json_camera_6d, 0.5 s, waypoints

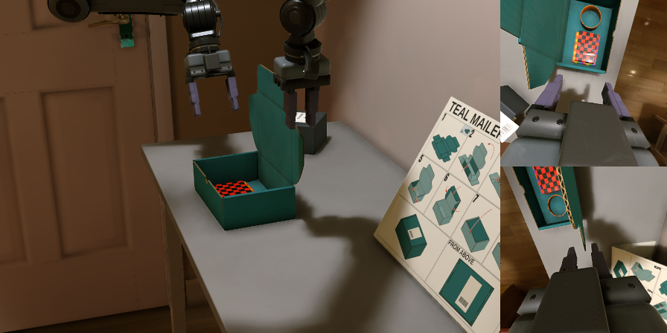R 95 -89 1580, 0 89 45, 95 -14 28, 30. L -76 -130 1848, 18 98 -4, -95 16 -28, 77. Base. Camera 706, -4 -93 -36
{"right": {"position": [0.095, -0.089, 1.580], "rotation": [-0.313, -0.426, 0.849, 0.950, -0.142, 0.279], "gripper": 0.030}, "left": {"position": [-0.076, -0.130, 1.848], "rotation": [0.265, -0.089, -0.960, -0.948, 0.159, -0.276], "gripper": 0.077}, "base": [0.000, 0.000, 0.000]}

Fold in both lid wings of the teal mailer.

{"right": {"position": [0.095, -0.088, 1.580], "rotation": [-0.313, -0.425, 0.850, 0.950, -0.141, 0.279], "gripper": 0.030}, "left": {"position": [-0.019, -0.173, 1.894], "rotation": [0.208, -0.368, -0.906, -0.950, 0.145, -0.277], "gripper": 0.062}, "base": [0.000, 0.000, 0.000]}
